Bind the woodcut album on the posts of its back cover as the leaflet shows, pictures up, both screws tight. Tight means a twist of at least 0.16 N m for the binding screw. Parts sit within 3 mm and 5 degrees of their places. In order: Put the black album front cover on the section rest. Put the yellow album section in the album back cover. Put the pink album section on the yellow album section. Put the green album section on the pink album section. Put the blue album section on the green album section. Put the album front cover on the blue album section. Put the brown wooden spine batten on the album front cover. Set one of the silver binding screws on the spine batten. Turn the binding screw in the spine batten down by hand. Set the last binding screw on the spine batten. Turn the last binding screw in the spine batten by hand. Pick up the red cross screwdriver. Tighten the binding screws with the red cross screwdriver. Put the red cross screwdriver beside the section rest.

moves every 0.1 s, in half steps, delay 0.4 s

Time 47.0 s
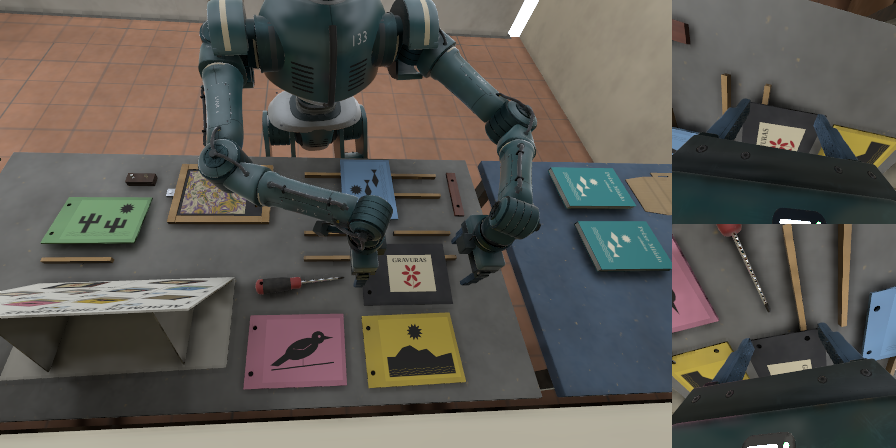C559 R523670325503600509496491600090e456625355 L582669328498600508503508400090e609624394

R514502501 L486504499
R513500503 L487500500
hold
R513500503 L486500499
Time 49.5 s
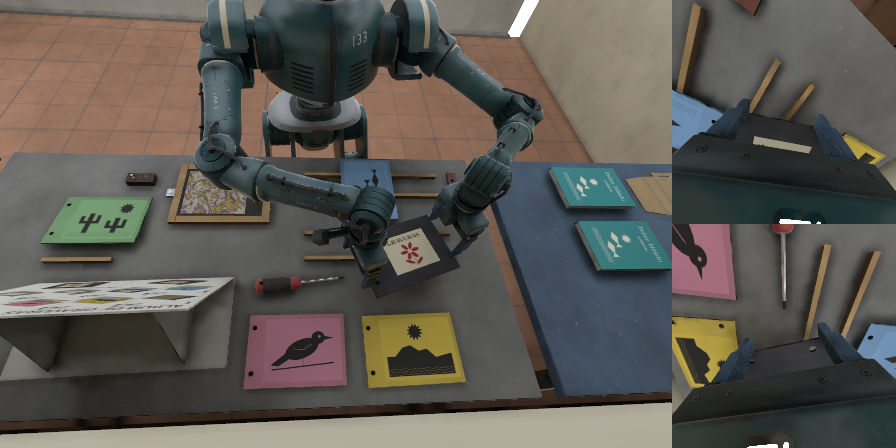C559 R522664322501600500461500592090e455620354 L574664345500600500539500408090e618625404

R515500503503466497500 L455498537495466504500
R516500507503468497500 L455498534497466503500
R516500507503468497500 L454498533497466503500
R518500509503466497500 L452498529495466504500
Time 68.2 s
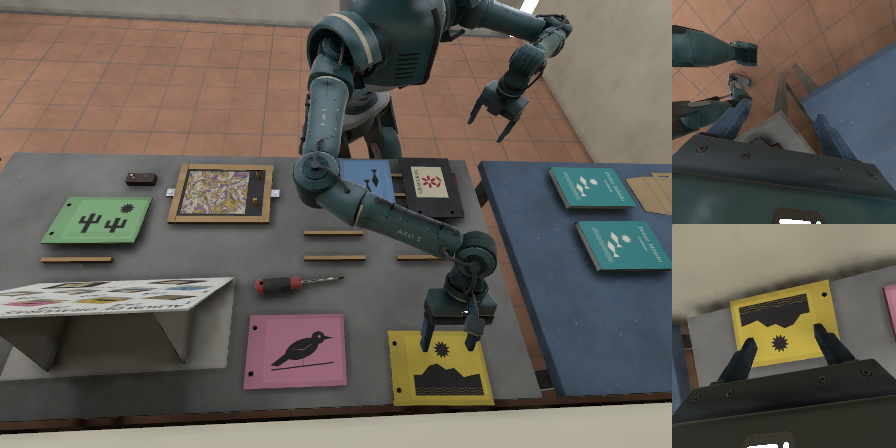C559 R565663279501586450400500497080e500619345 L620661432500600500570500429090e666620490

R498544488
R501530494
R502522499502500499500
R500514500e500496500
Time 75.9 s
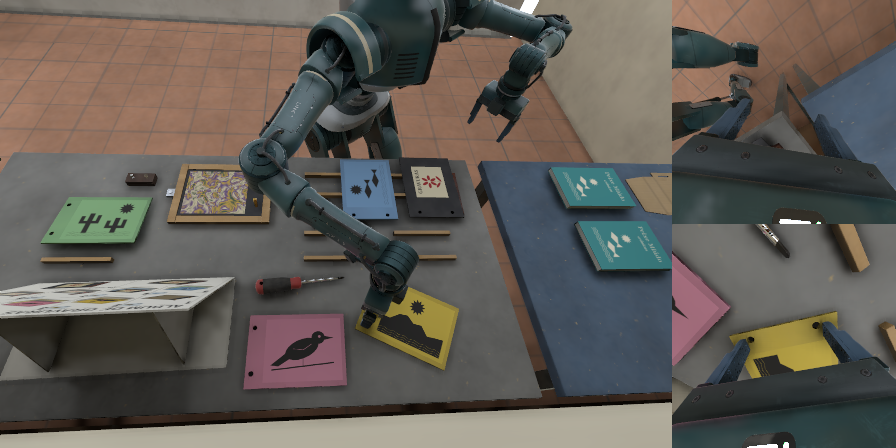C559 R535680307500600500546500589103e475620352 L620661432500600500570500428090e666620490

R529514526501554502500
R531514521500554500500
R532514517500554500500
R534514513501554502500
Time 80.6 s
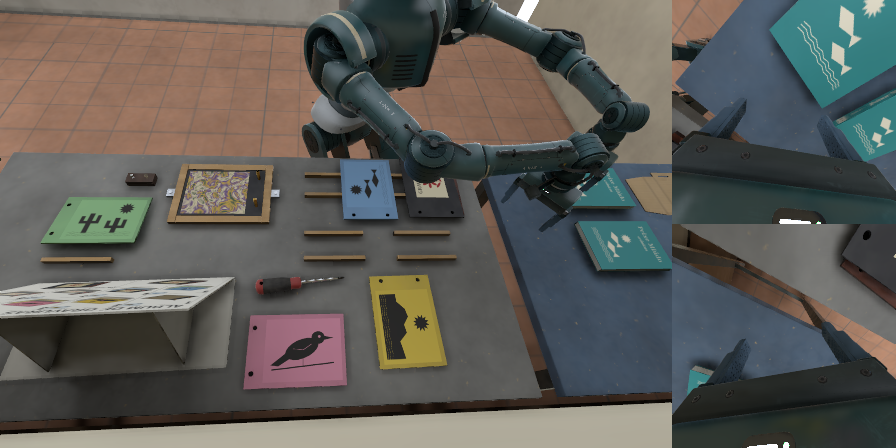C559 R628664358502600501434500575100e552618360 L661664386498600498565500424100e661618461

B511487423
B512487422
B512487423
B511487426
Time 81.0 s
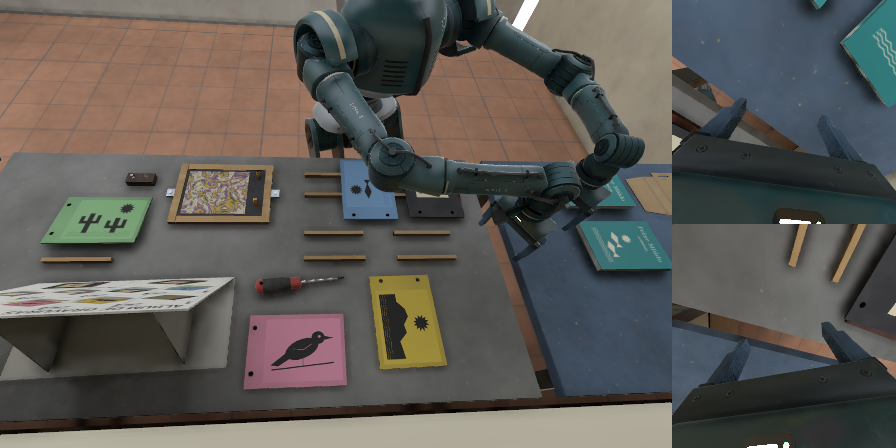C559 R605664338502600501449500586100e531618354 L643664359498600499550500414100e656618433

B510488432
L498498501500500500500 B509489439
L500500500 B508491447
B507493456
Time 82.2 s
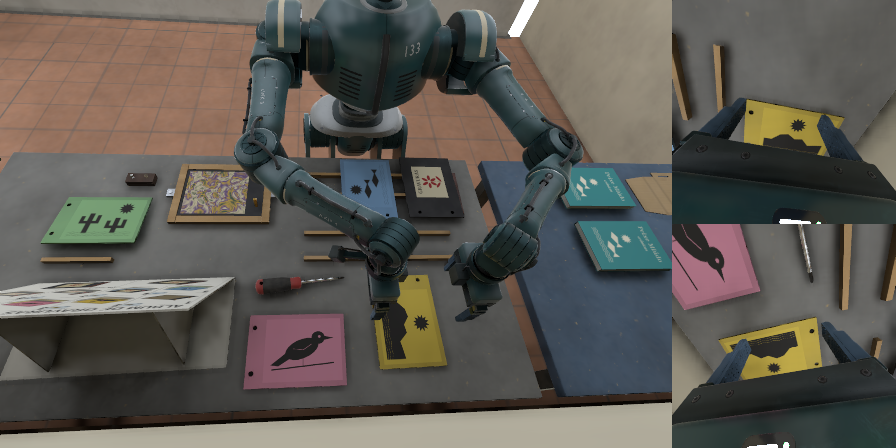C559 R530664307503600500496500600100e473618356 L573664308498600500503500400100e621618367

hold
hold
R496520498 L495520504500498500500
R493544495500498500500 L492542506
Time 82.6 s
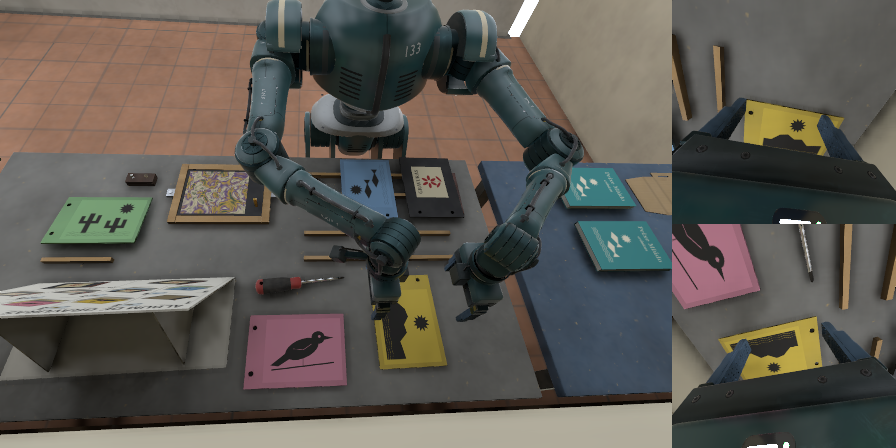C559 R531664307502600500496500600100e473618356 L574664308498600500503500400100e621618367

R492564494 L491560508500498500500
R495568497502498499500 L491566505500498500500
R497558500 L495558504
R502542499 L496542501
R508524501 L492522499
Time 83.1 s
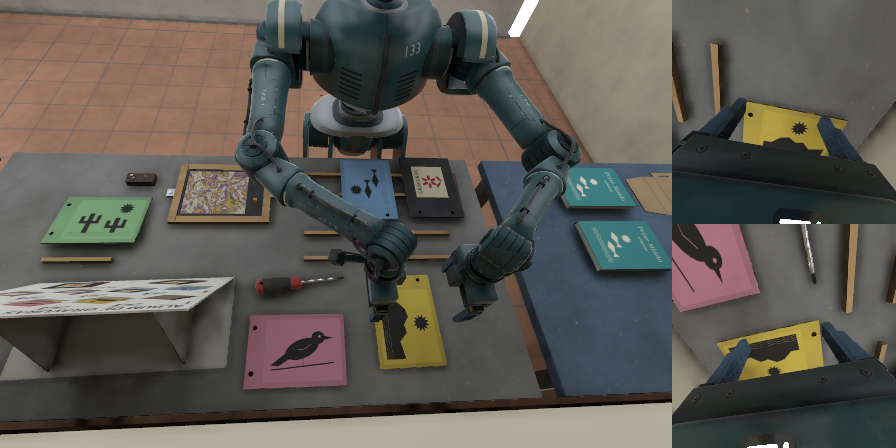C559 R530668307502600500495500600100e473620357 L573668309498600500504500400100e621620368

R514510501 L487510500
R514502501 L486502499
R514500501 L489502499
hold
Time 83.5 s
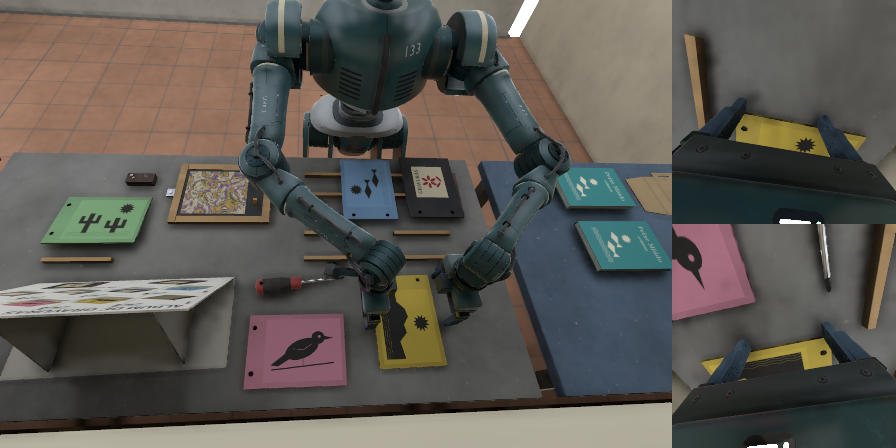C559 R529680306503600501494500600100e474626358 L572679309498600500505500400100e620626368

hold
R513498503 L489498499
R513494503 L489494499
R513482503 L489482499
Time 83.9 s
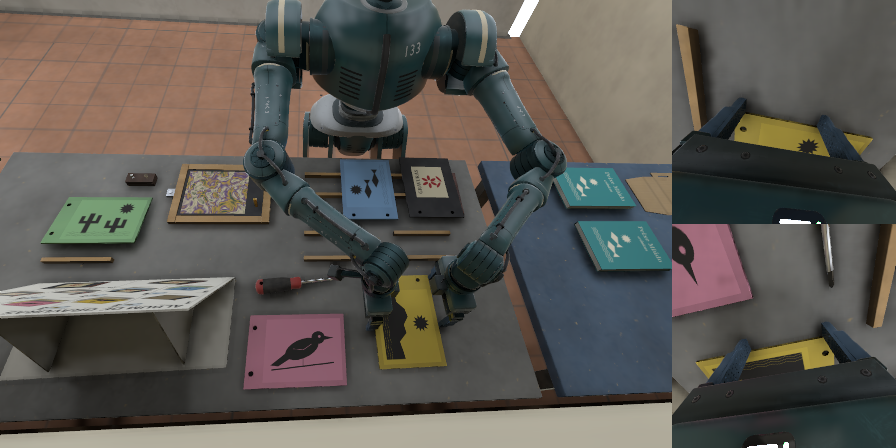C559 R531682306502600500495500600100e476626358 L570681309499600500505500400100e618626368

R513466503 L487468500
R511450504 L487450500
R511438504 L487438500
R512434505500502497500 L489434499499502506500e499468493
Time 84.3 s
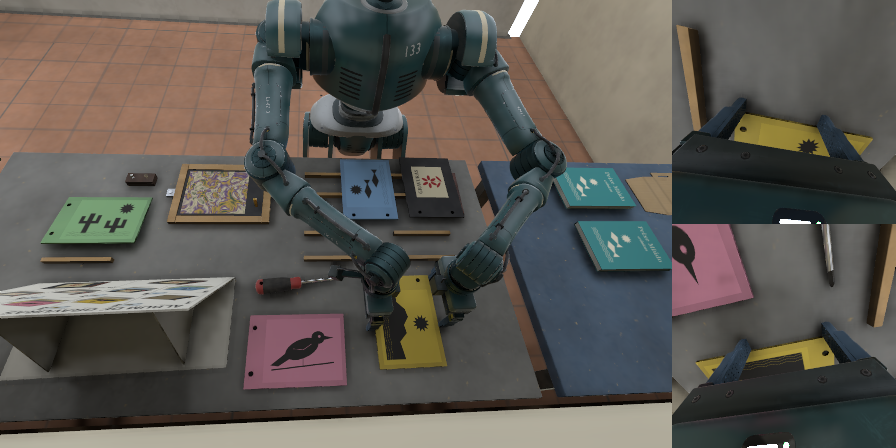C559 R531681306501600500495500600100e476626358 L570681309499600500505500400100e618626368

R512438511500506497500 L489438499501506504500e498466494
R512452521499514496500 L489452499500514503500
R511468532499522496500e477488498 L489466499500522503500
R512480540499528496500e476496499 L487478500501526504500
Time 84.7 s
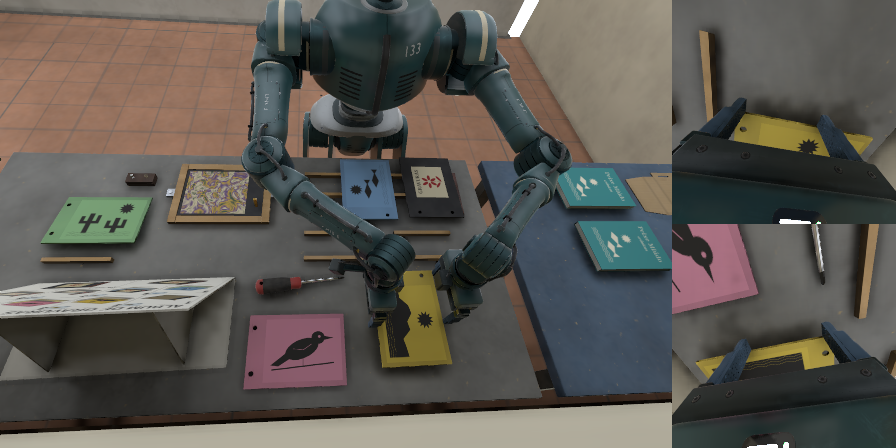C559 R531672306501600500495500600100e475622357 L570672309499600500505500400100e619622367

R513484544499530496500 L487484500501530504500
R514486545499532496500 L487486500501532504500
R516486544500532497500 L484488500501532504500
R516486541500532497500 L484488500501532504500
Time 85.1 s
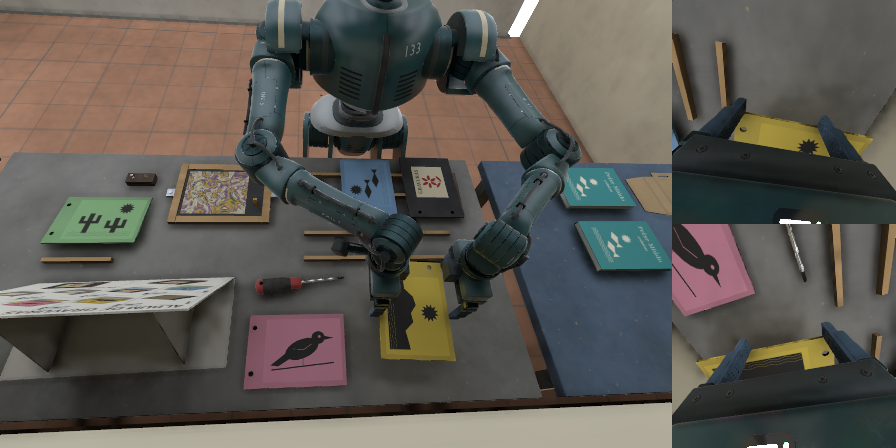C559 R531663310500600500505500600100e473618356 L570662309500600500495500400100e619617366

R516488541499532496500 L483488501501532504500
R516488541499532496500e490496500 L481486502501532504500
R516488541499532496500e489484499 L480486504501532504500
R519486539499532496500e496486498 L481488505501532504500
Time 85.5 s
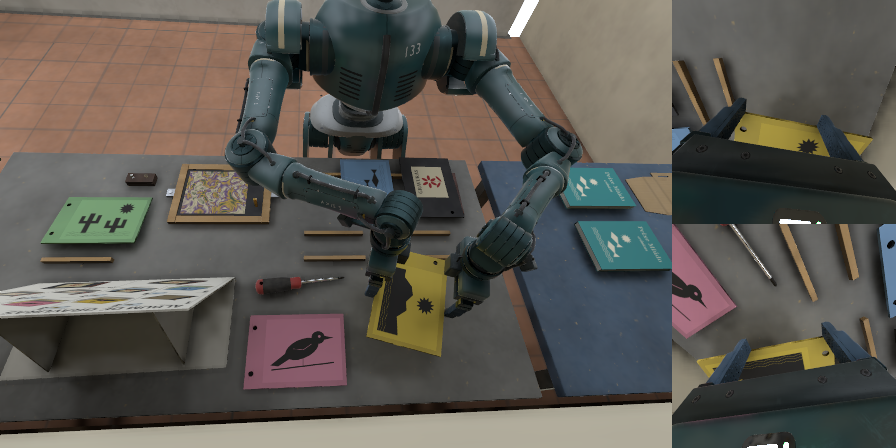C559 R532660319500600500527500596100e469619357 L570660309500600501472501404100e618616366

R519488539497532497500e496482498 L479490507500532503500
R521486538499532498500e499478498 L478488505501532502500
R519486536500532497500e502484499 L477488506503530503500
R520486533499530496500e504494499 L478488508503530503500
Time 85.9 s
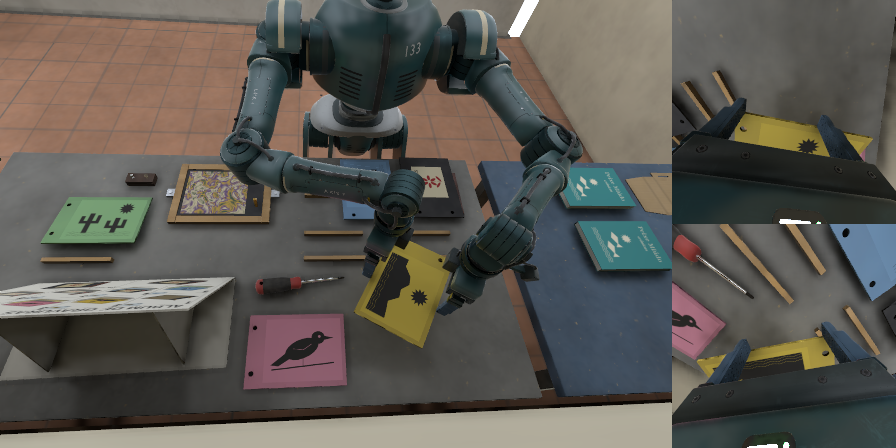C559 R534658328501600500550500587100e466618357 L568657309499600501450501413100e617614365

R521488529497528497500e507496499 L478488508501528504500
R518490522499522498500e507492499 L481492508501522504500
R513494513499514498500e504488499 L485494507503514503500
R507496505497508497500e502488499 L488498507501506502500
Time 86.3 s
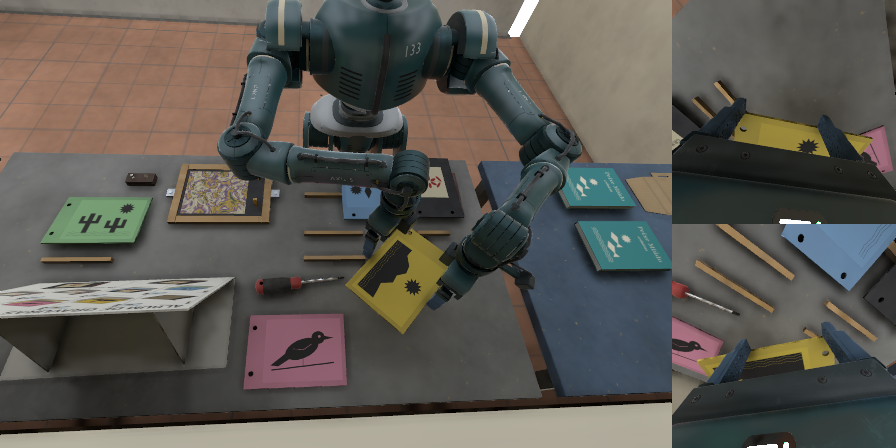C559 R537656336500600500569500573100e466615356 L566655309500600501431501427100e615613364

hold
R505496496 L493498504
hold
R505498496499500498500
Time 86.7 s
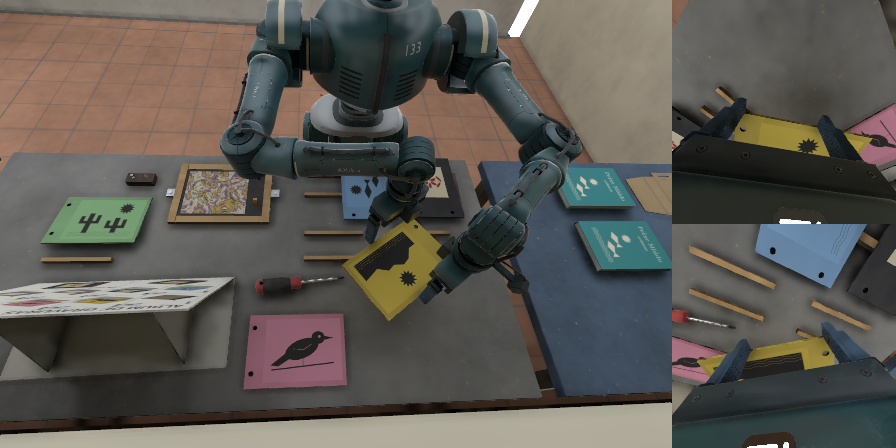C559 R540654341500600500580500561100e468613356 L563654310499600502420500440100e614612364

B498498496
B495493487
B490487475
B485481464
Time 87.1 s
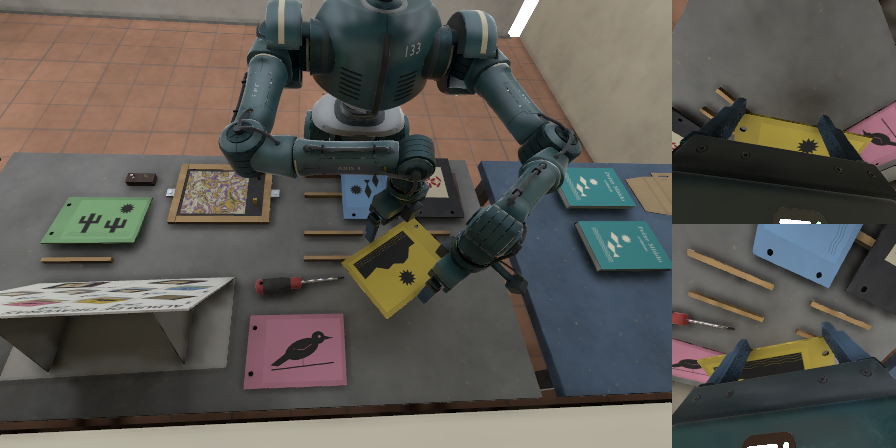C559 R540654342501600499580500560100e467613356 L563654310500600501420500440100e614612364

B481477454
B477473447
B474470440
B472467435
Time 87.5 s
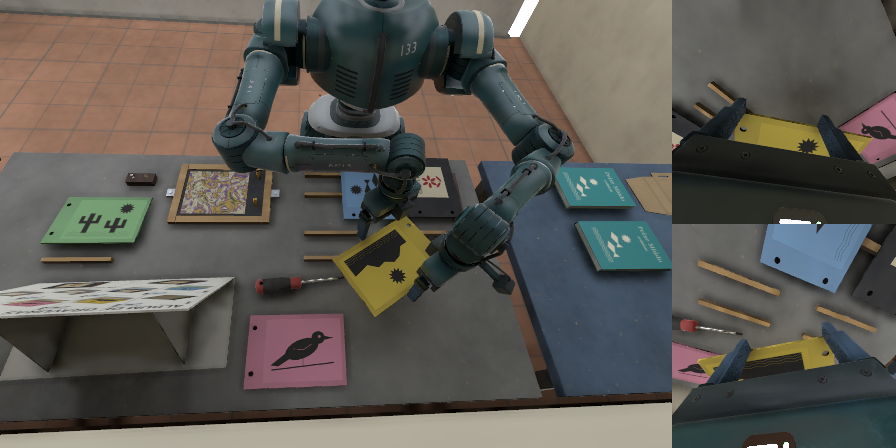C559 R533654343500600500582500557100e461613361 L555654311499600501418500443100e608612363

B471466433
B471466432
B471467433
B473469436
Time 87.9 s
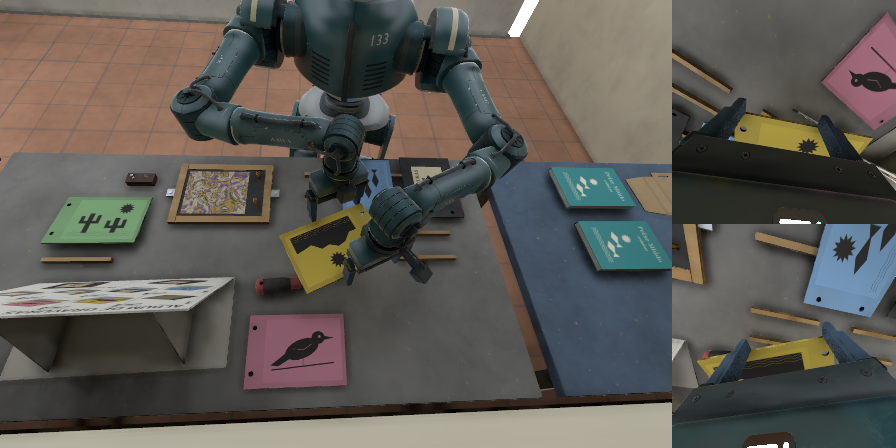C559 R506654354500600499590500543100e437613382 L522654318500600501410500457100e582612362

B475471442
B478474448
B482478457
B486483466
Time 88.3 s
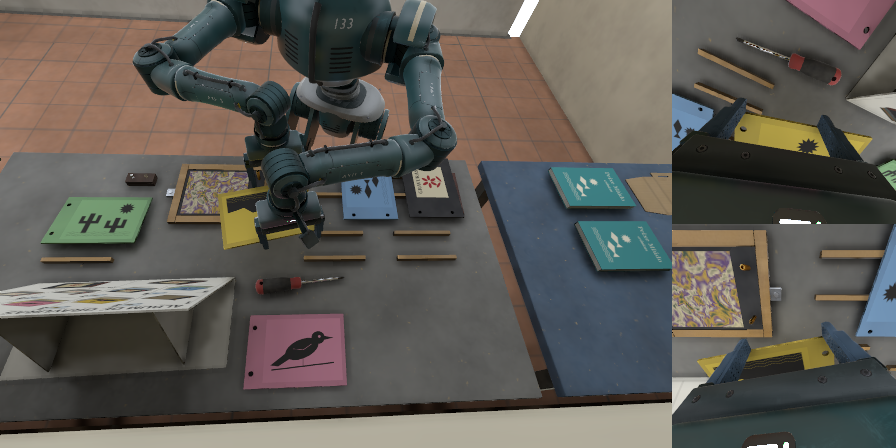C559 R472654374500600499597500524100e411613415 L481654335500600501403501476100e549612366

B491488477
B496494488
hold
hold
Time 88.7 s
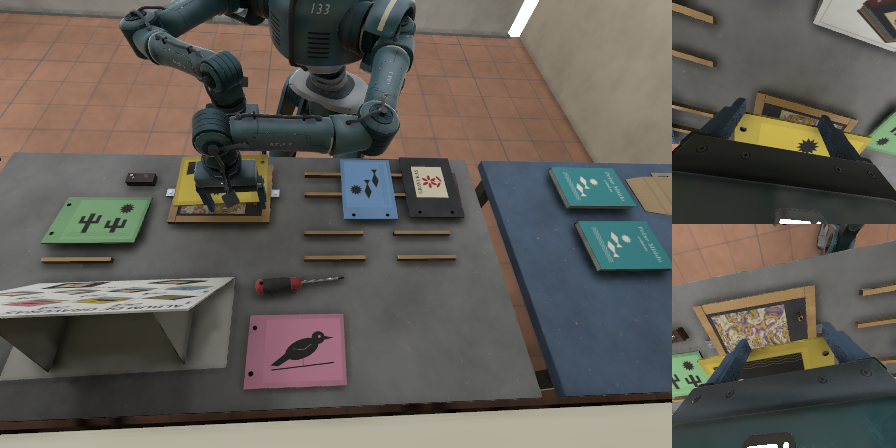C559 R450654394500600499600500508100e396613444 L453654354501600501400501492100e524612373

hold
hold
hold
hold
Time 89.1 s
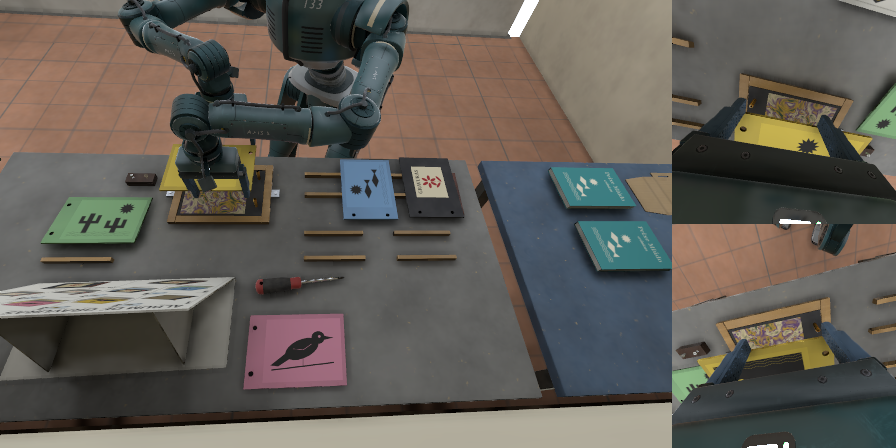C559 R444654400500600499600500504100e392613453 L445654360501600501400501496100e517612376

L496500508
R503506495 L498508510
R505518496 L499520511
R506534495 L502536512504500502500
R508546494497500500500 L503548513
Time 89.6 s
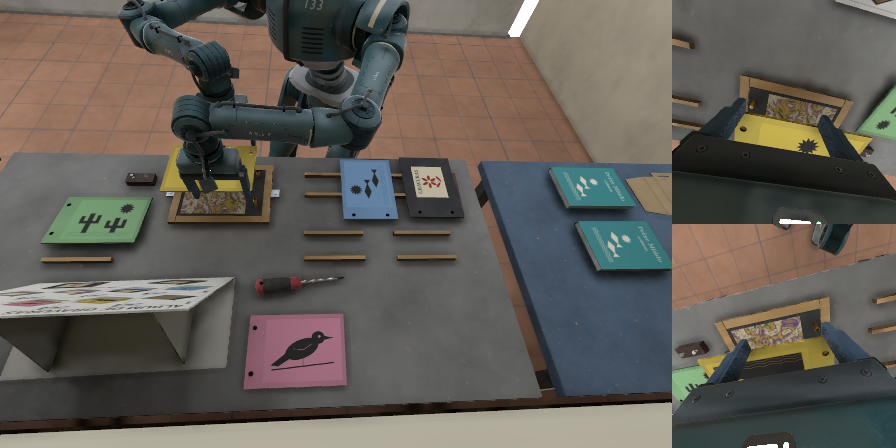C559 R444654399500600499600500504100e393613452 L445654360500600501400500496100e518612376

R508550494498500501500 L503554513
R508544494 L501548514504500502500
R505534493 L499538514
R504522492 L497526513
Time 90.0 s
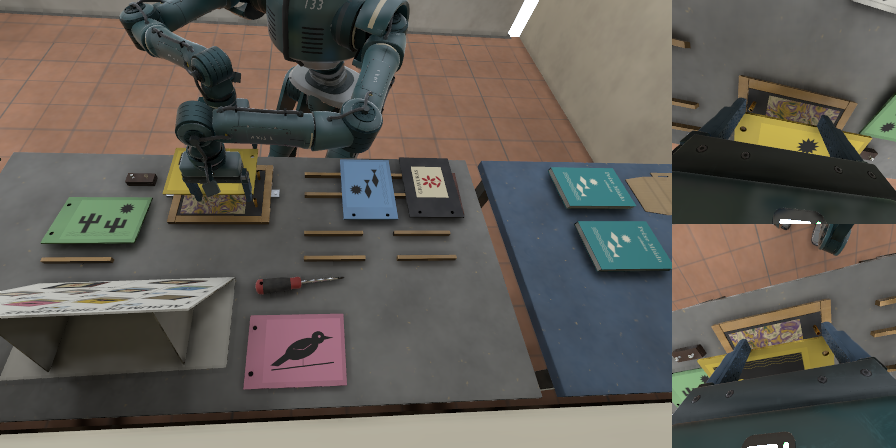C559 R445658400500600500600500504100e393615452 L446658360500600501400500496100e519614376

R501516492 L497518513
R501510492 L497514513
R501506492 L496510511
hold
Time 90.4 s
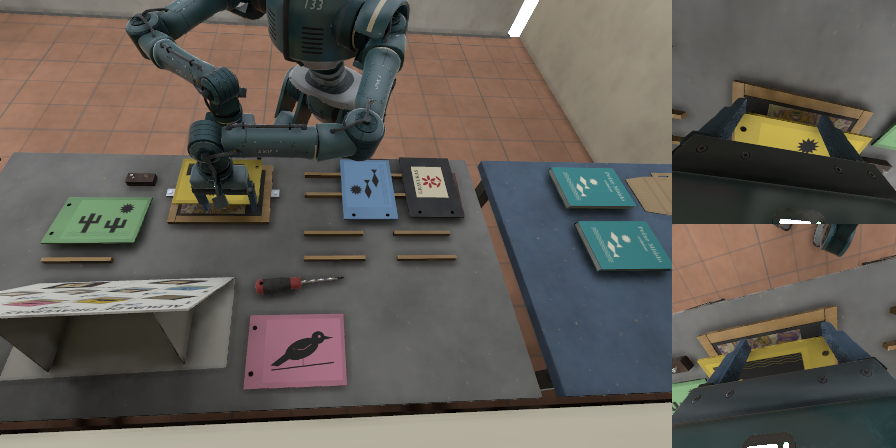C559 R446668400499600501600501504100e394620452 L447668361499600501400499496100e521620376

L496502511
R501498492
hold
hold
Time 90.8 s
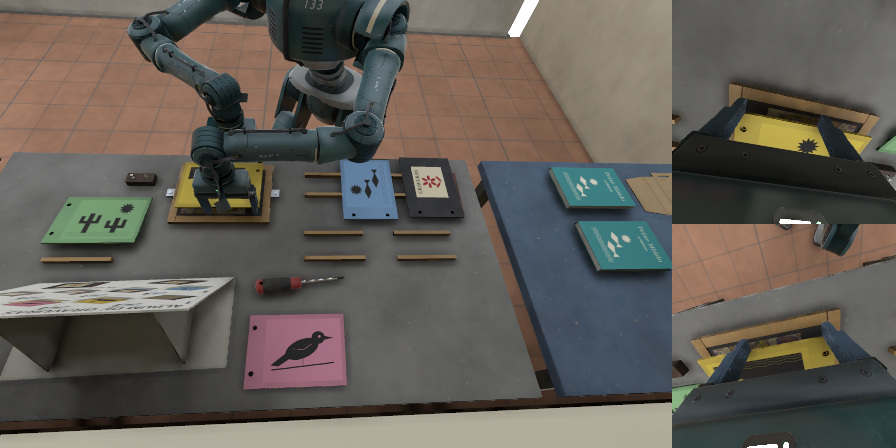C559 R446671400499600501600501504100e394622453 L447671361499600501400499496100e521621376

R501500492 L496504511
R501504492 L496508511
R501510492 L496514511
R501516492 L496518511
R501518492 L496522511
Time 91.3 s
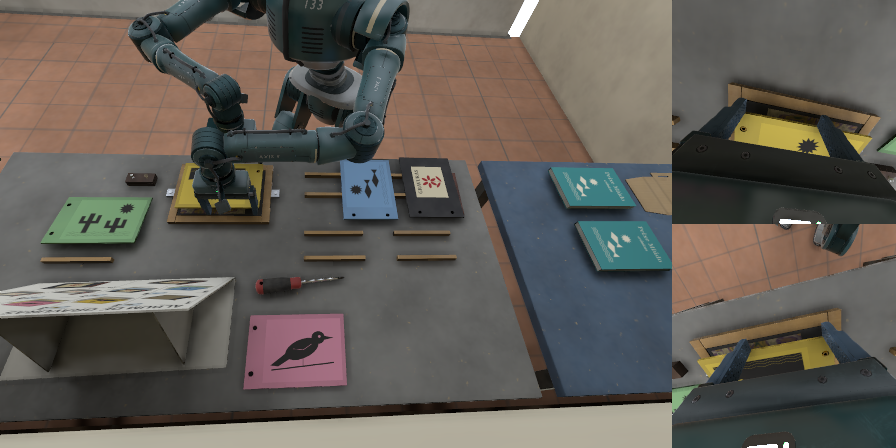C559 R446672400499600501600501504100e394622453 L447671361499600501400499496100e521621376

R501518492 L496522511
R501514492 L496516511
R501508492 L496510511
R501502492
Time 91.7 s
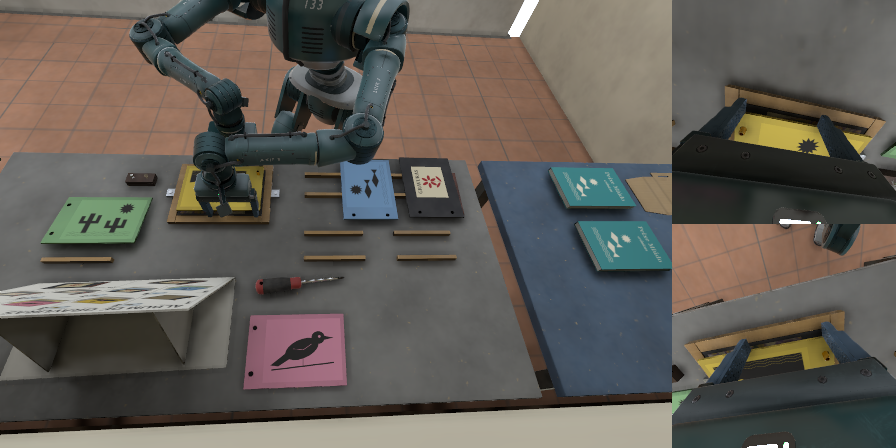C559 R446675400499600501600501504100e394623453 L447675361499600501400499496100e521623376

L495502512
hold
hold
R501498494 L495500509
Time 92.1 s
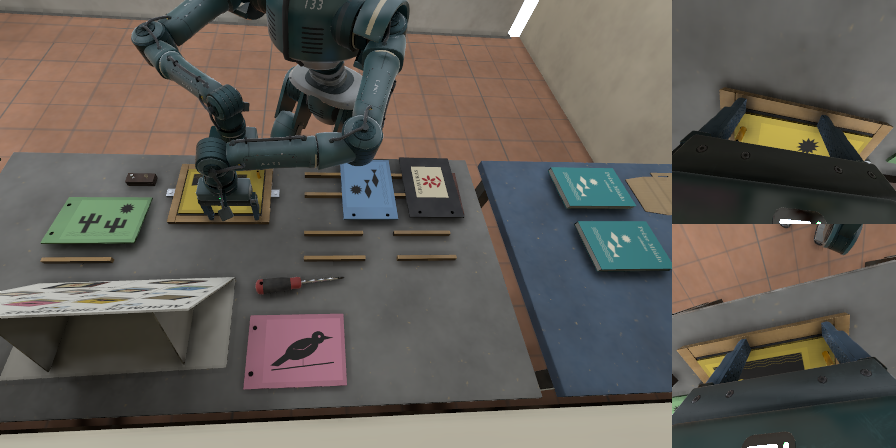C559 R446678400499600501600501504100e394625453 L447678361499600501400499496100e521624377

R500498497 L497500505
R501498504 L497500500
R500496510 L498498494
R499490511 L498490488
R499480508 L500478490
R499462506 L501460494501498502500
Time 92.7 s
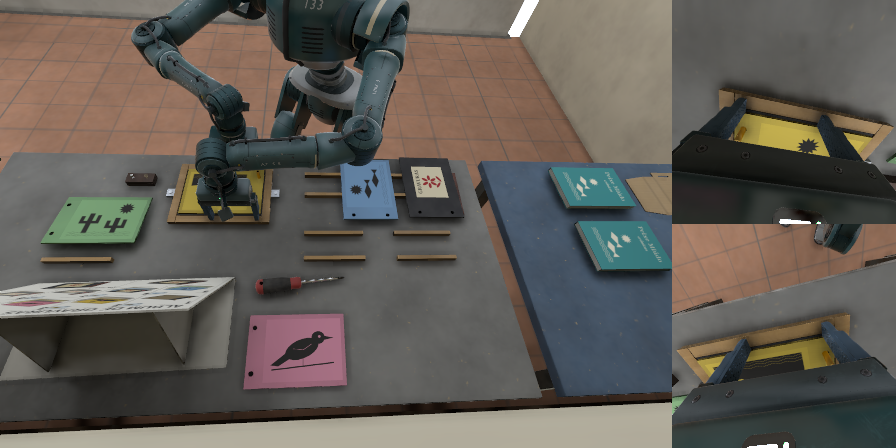C559 R446678400499600500600501504100e394625453 L447678361499600502400499496100e521625377

R500448503500498500500e495466497 L506448495500496500500
R500448500500492500500 L527448488500486500500
R500458497500486500500 L552458478502474499503e548478489
R502474496503478500500 L585474461502460499500e572484487
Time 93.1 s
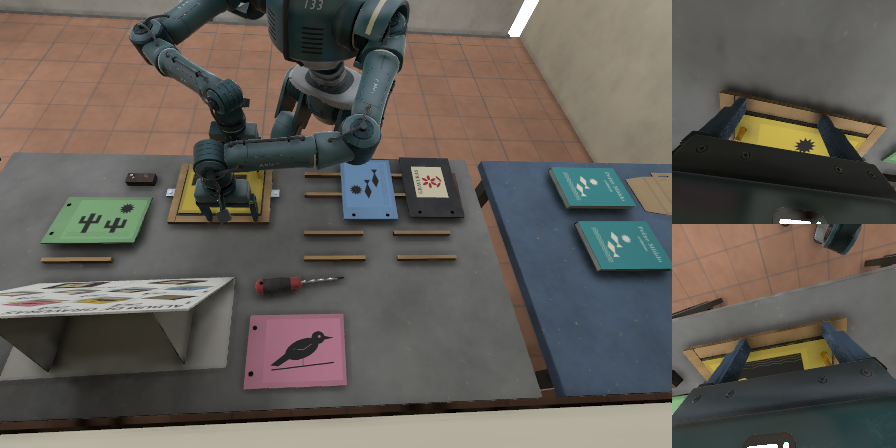C559 R446676402499600499600501504100e392625454 L447676359499600503400499496100e520624377

R499486496501472502500 L608490452500450497500e595494492
R500494497500468500500 L620500448500444497500
R500496497500466500500 L620500448500442497500
R499498496502466499500 L620498448500442497500
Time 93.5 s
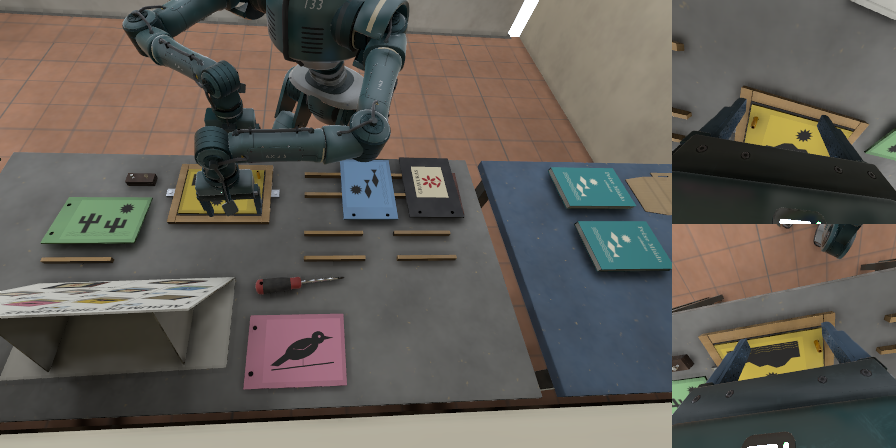C559 R446665402500600499600500510100e392618454 L452665356499600503401499486100e525619375

R501498494502468499500 L622500446499442498500
R501496494500468500500 L622500446499442498500
R500496497501466502500 L622498446500442497500e571486520
R500496497501466502500 L621500449500440497500
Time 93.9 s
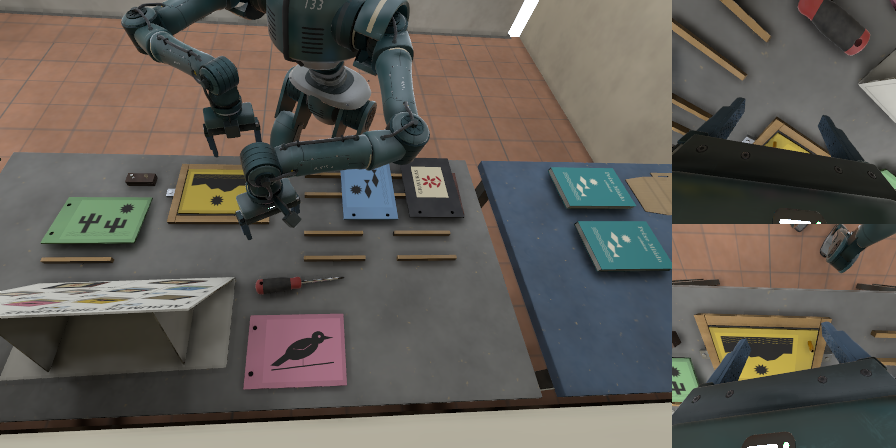C559 R446663402500600499595501532100e392617453 L476664345499600503415501448103e546618374

R502496496500468500500 L620500448499440498500
R501496494500468500500 L620500448499442498500
R499498496500468500500 L622498446499444498500
R500498497502468499500 L617500450499444498500
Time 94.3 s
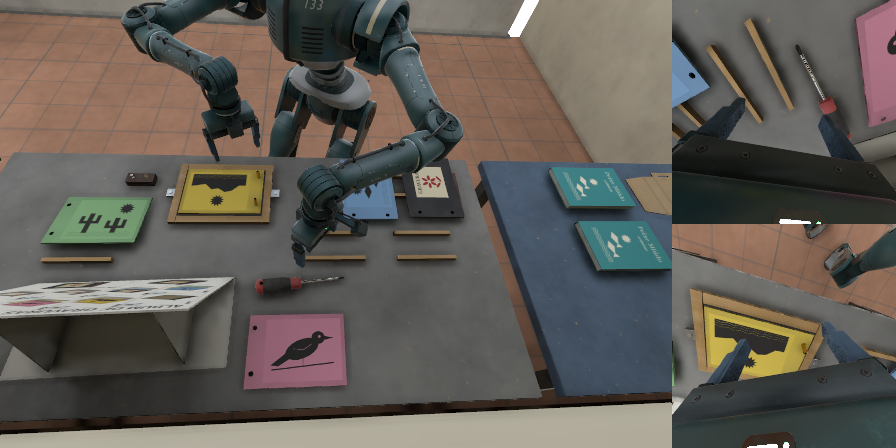C559 R446663401500600500584500555100e393616452 L502664333499600502445501417103e563617377

R500498497502472499500 L610500454499448498500
R500496497500478500500 L583500465499460498500
R499498498500486500500 L552498478499474498500
R500500500500492500500 L524498488499488498500
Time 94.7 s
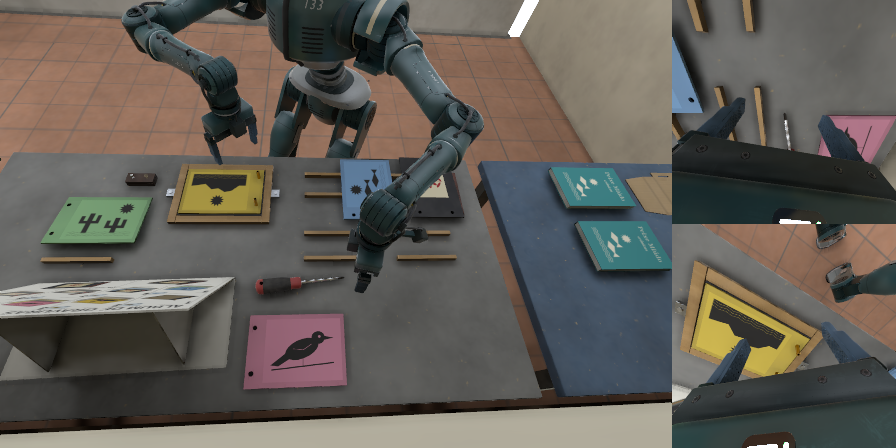C559 R446662400500600500568501573100e393616452 L528664321499600501486501401103e573616381

R500500500
hold
hold
B501501499
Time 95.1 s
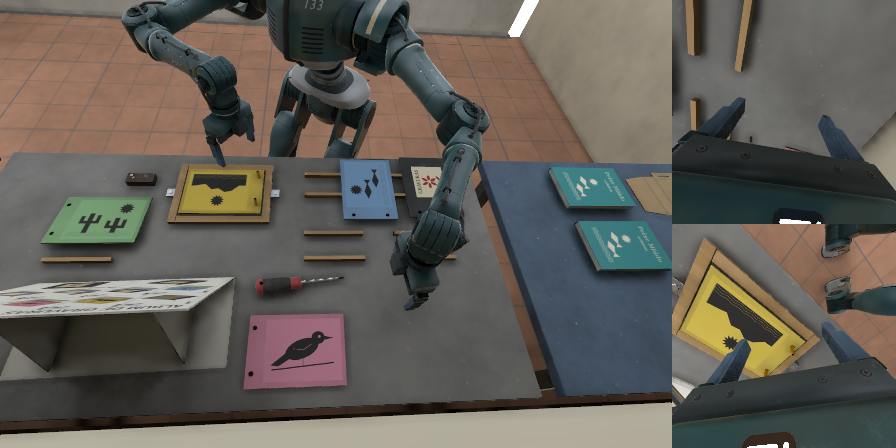C559 R446661399500600500554500584100e394615452 L546664313499600501517501401103e575615382

B509503491
B524508477
L497504497 B538512464
B545514457
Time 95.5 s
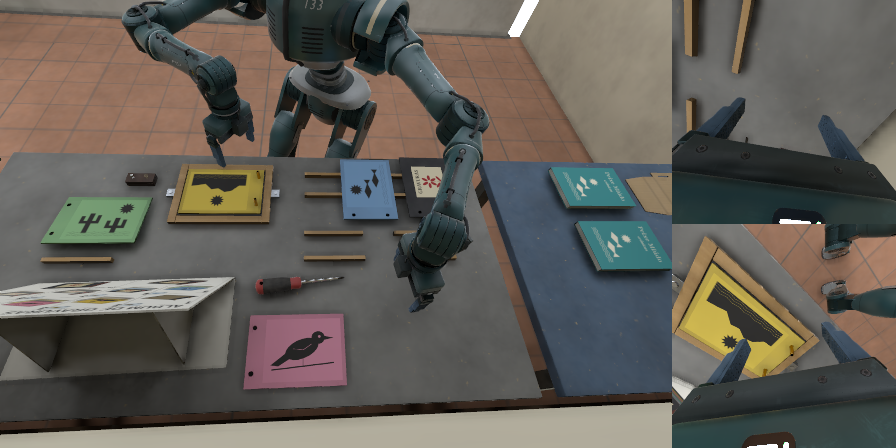C559 R446661399500600500553500585100e394615452 L547664312500600501518501402103e575615382

B543513459
B532510469
B516505485
hold
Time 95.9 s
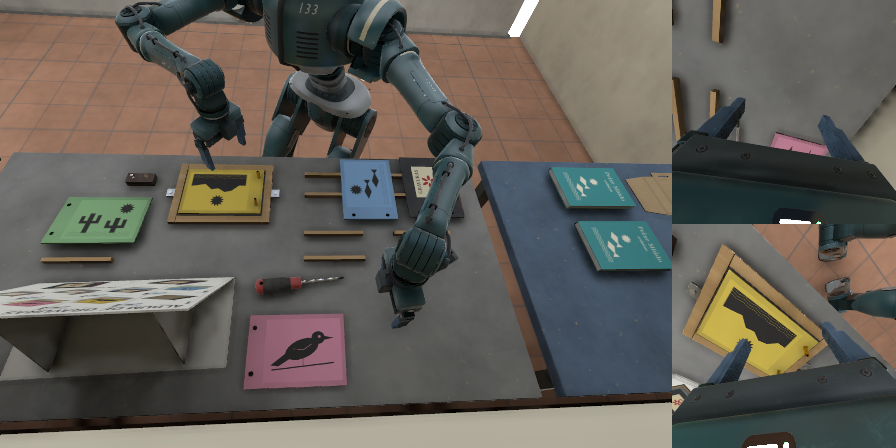C559 R438661394500600500558500581100e389615449 L534663301499600500512500401103e566615369

hold
hold
hold
hold
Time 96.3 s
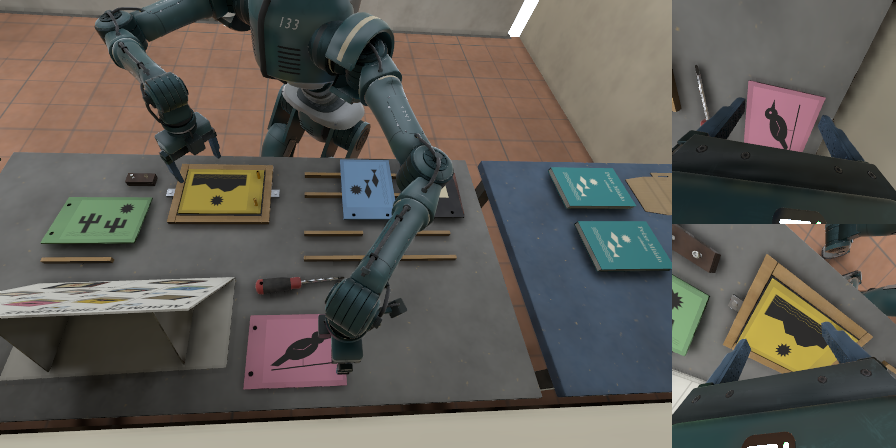C559 R425662384500600500566500575100e381615445 L511664283500600501503501400103e549615348

R500500500
hold
hold
L499512498
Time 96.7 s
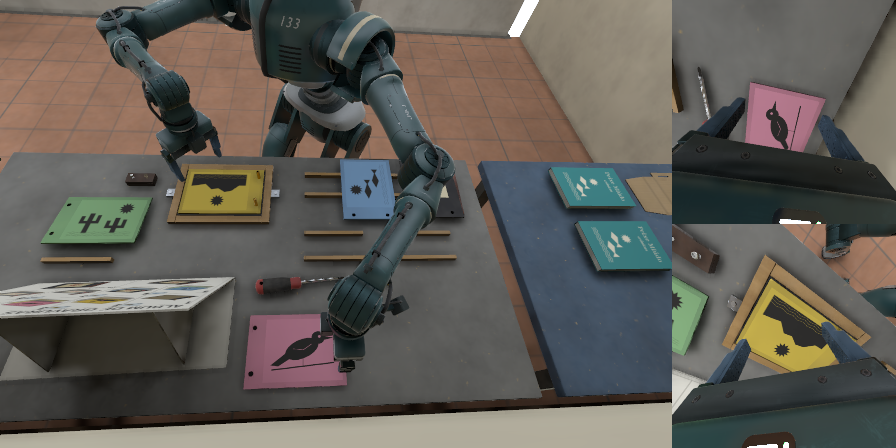C559 R426661385500600500566500576100e382615445 L512664284500600501503501400103e550615349

L497526497
L495544494
L494554492499500498500
L494554492
L495544494
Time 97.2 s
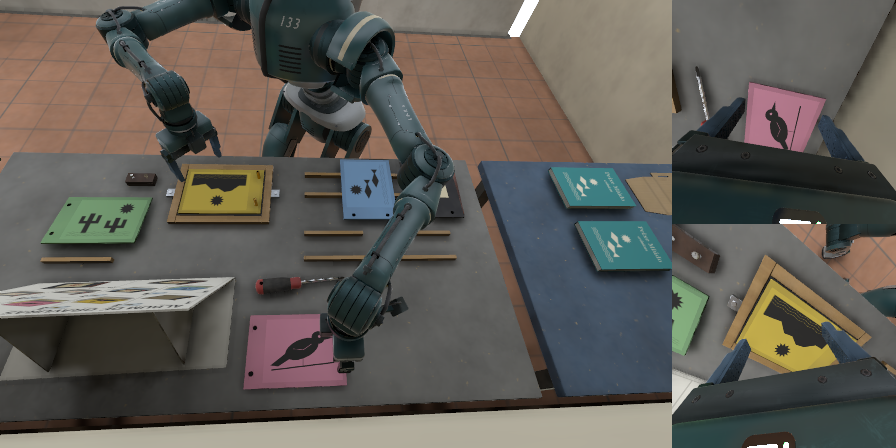C559 R426661385500600500566500576100e382615445 L512665284500600501503501400103e550616349

L497532497
L500520500
L500512500
L500508500
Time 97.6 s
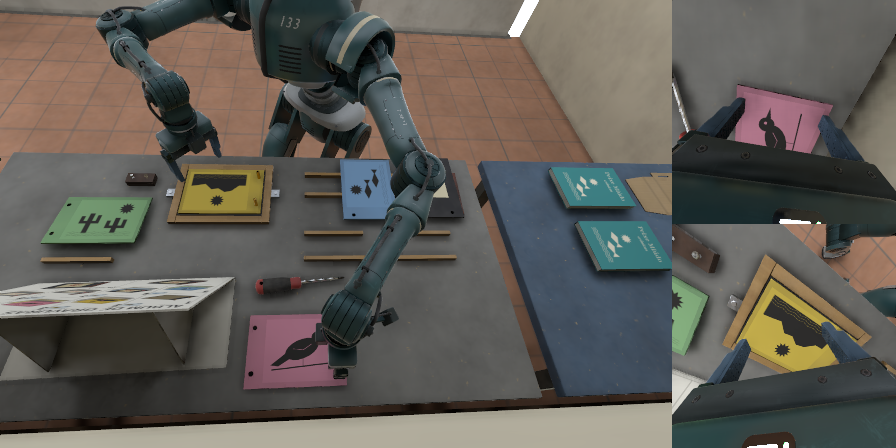C559 R426661385500600500566500576100e382615445 L511676283500600500503500400103e547619349

hold
hold
L500510500
L500514500
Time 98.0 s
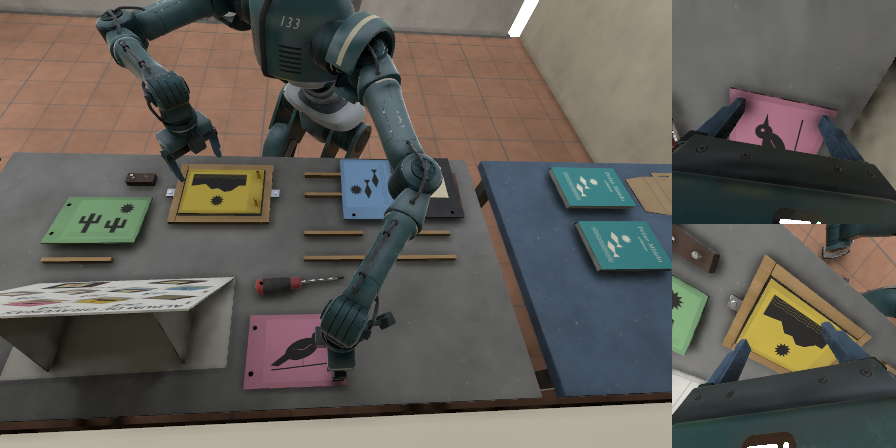C559 R426661385500600500566500576100e382615445 L511680282500600500503500400103e546621349

L508514501
L521514501
L541514503
L555514504
L564514502
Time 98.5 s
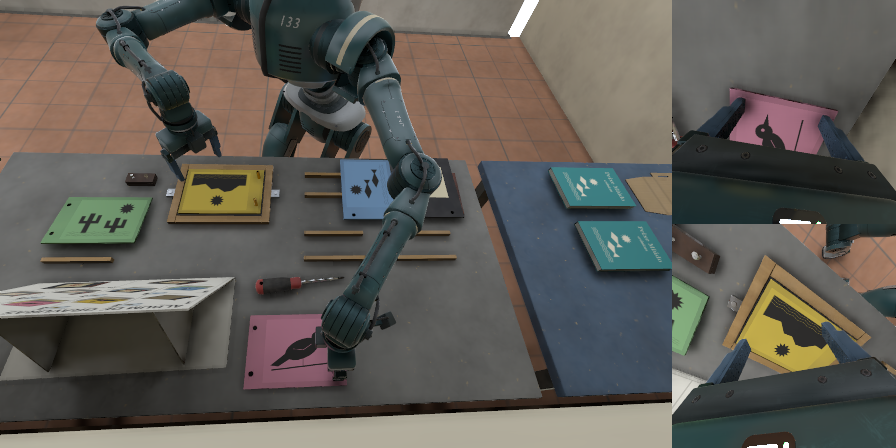C559 R426661385500600500566500576100e382615445 L511680282499600500503500400103e546621349

L565514501
L565514503
L565514503
L565514503
